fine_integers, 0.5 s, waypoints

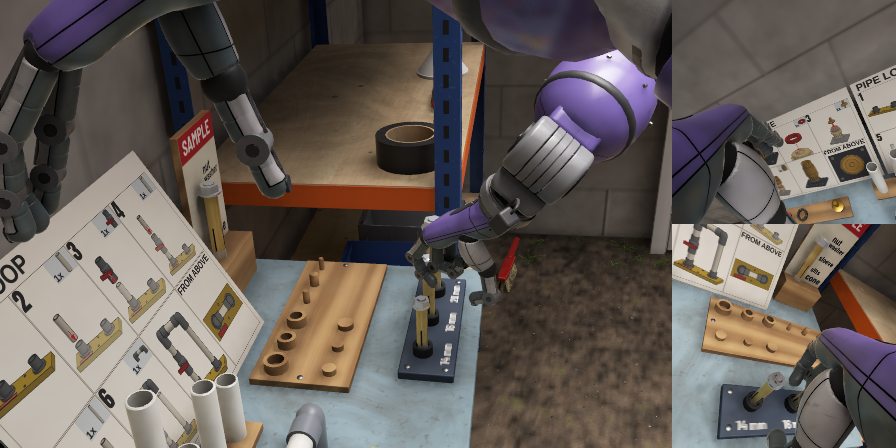R 362 -403 97, 0 0 -100, 70 -72 0, 30, tips 16 15 110, 16 77 108, 6 43 74, -10 40 66. L 602 4 448, 0 0 -100, -100 0 0, 96, tips 15 12 123, 21 -106 124, 4 -106 125, -13 -107 122. Base. Camera 527 356 597, -4 -89 -45, -99 8 -7
36216,-40250,9729,-29111,-11807,2,2993,1575,1528,10950,1592,7704,10808,600,4337,7414,-972,3988,6563,60216,383,44842,22207,-22194,-16,9600,1503,1197,12309,2112,-10564,12424,396,-10617,12530,-1256,-10691,12154,0,0,0

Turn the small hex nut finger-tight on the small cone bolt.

39614,-42246,7715,-29408,-10964,11,1666,1733,2233,10696,1782,6487,10801,578,4361,7388,-971,3988,6573,60251,359,44824,22204,-22192,-22,9600,1503,1196,12310,2112,-10564,12424,396,-10617,12530,-1257,-10692,12154,2,-4,-1
